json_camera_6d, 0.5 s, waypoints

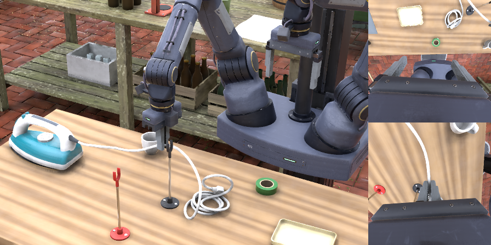R -60 62 1717, 0 87 50, 65 -38 66, 6. L 266 -113 1529, -1 87 50, -83 -28 49, 110. Camera 1036, 1 -87 -50
{"right": {"position": [-0.060, 0.062, 1.717], "rotation": [-0.757, -0.329, 0.564, 0.653, -0.377, 0.657], "gripper": 0.006}, "left": {"position": [0.266, -0.113, 1.529], "rotation": [-0.563, 0.407, -0.719, -0.827, -0.285, 0.485], "gripper": 0.110}}

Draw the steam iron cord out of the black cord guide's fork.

{"right": {"position": [-0.053, 0.145, 1.755], "rotation": [-0.758, -0.328, 0.563, 0.652, -0.373, 0.660], "gripper": 0.000}, "left": {"position": [0.266, -0.113, 1.529], "rotation": [-0.563, 0.407, -0.720, -0.827, -0.285, 0.485], "gripper": 0.110}}
